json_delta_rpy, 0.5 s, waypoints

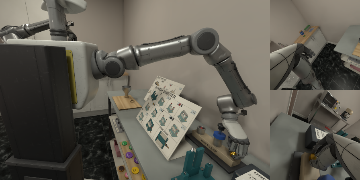R -8 -814 70, -1 0 -100, -100 5 1, 18, tips 16 33 134, 26 68 135, 7 67 134, -11 44 66. L 592 248 522, 0 0 -100, -100 0 0, 104, tips 9 10 133, 25 -112 135, 7 -113 135, -11 -113 131. Base. Camera -494 -376 491, 96 6 -29, 7 -100 4

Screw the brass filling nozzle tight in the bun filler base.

{"right": {"position": {"x": -2.1, "y": -1.2, "z": 0.4}, "rotation": {"roll": -0.2, "pitch": -0.4, "yaw": -63.7}, "grip": 0.03, "thumb": {"thumb_x": 1.9, "thumb_y": 20.2, "thumb_z": -6.9}, "index": {"index_x": -1.7, "index_y": -9.5, "index_z": -3.0}, "middle": {"middle_x": -0.1, "middle_y": -6.5, "middle_z": -3.0}, "ring": {"ring_x": 0.0, "ring_y": 1.5, "ring_z": -4.8}}, "left": {"position": {"x": -0.3, "y": -0.1, "z": 0.2}}}
